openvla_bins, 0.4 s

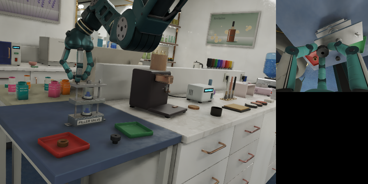R -211 -54 765, -11 98 18, 98 13 -14, 31, tips 0 -22 152, 21 12 152, -21 12 152. Camera 1160, 11 -98 -18

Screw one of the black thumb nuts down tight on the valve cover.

145 133 107 128 128 128 86 128 120 128 132 130 129 124 130 129
